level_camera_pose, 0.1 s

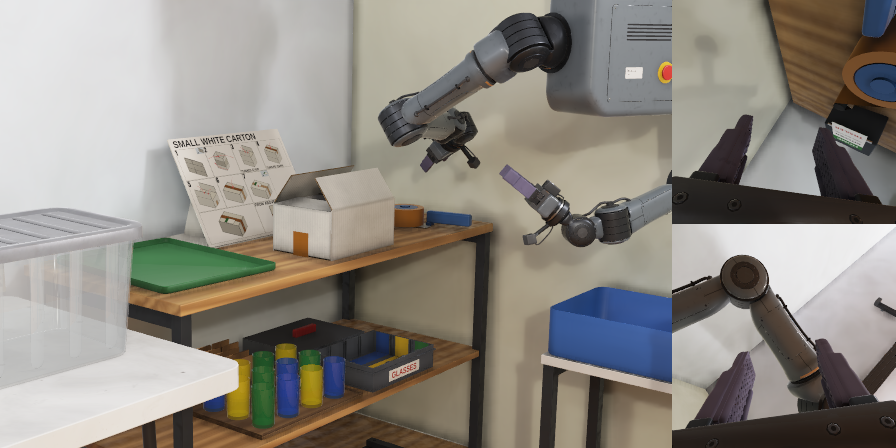R 397 323 2342, -79 -61 4, -5 0 -100, 60. L 282 366 2913, -26 53 81, -77 39 -50, 60. Base. Camera 551, 0 19 98, 100 -1 0
R599581836421439504495500400060 L571592978474553581423539450060 B500500500

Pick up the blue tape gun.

L574600976458561568431528433060
